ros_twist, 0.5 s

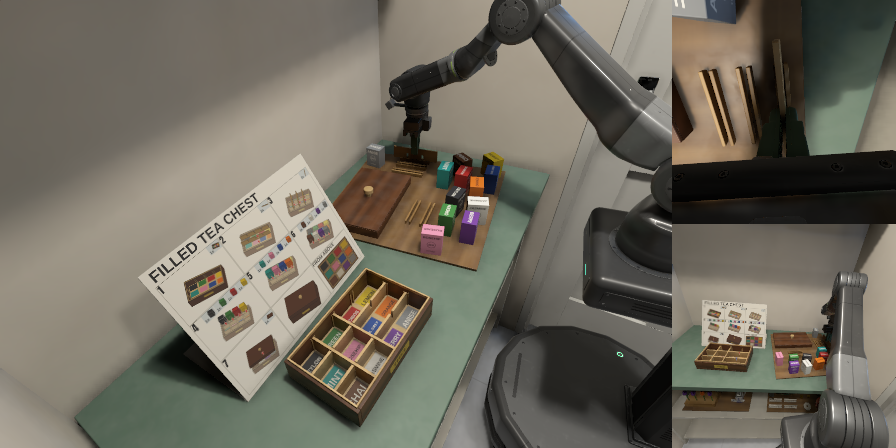R 663 -295 53, 0 0 -100, 0 -100 0, 4. Base. Camera 348 755 667, 41 -65 -64, -89 -45 -11

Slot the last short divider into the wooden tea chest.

twist: {linear: {x: -0.014, y: 0.073, z: 0.167}, angular: {x: 0.00, y: 0.00, z: -0.02}}
gripper: {position: 0.000}
cmd_vel: {linear: {x: 0.000, y: 0.000}, angular: {z: 0.000}}
